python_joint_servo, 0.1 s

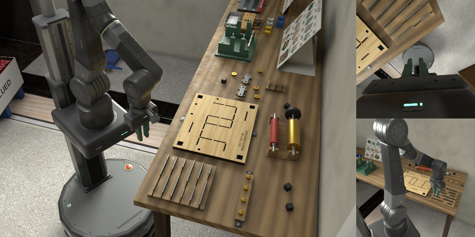R joints -13 14 112 0 55 13, 386 7 147, 0 0 -100, 0 -100 0, 17. Torso joints 474. Base. Camera 1121 -488 1039, -55 49 -68, 67 74 0
arm.servo_j([-0.222, 0.239, 1.948, 0.001, 0.952, 0.222])
arm.gripper.move(0.017)
torso.move(0.474)
base.move(0.000, 0.000, 0.000)

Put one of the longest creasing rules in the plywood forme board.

arm.servo_j([-0.222, 0.238, 1.949, 0.001, 0.952, 0.222])
base.move(0.039, 0.028, 0.000)
